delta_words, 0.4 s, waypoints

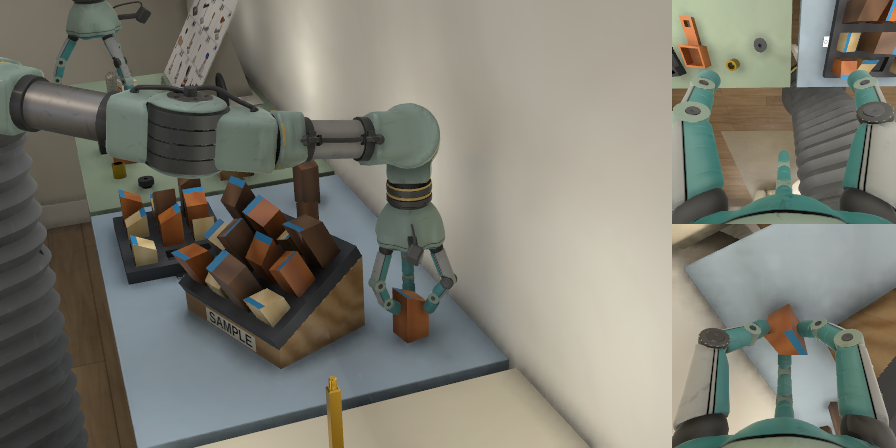R 75 623 1060, 0 100 0, -86 0 50, 37, tips 0 -27 146, 22 13 146, -23 14 146. L -449 440 1574, 0 100 0, 74 0 -67, 142, tips 0 82 147, 71 -41 147, -71 -41 147. Base. Camera 681, -2 43 90, 100 5 0

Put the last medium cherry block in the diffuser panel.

R up 20 tipleft 1 close 15t500506498i495498498m507495498 L right 0 B500500500
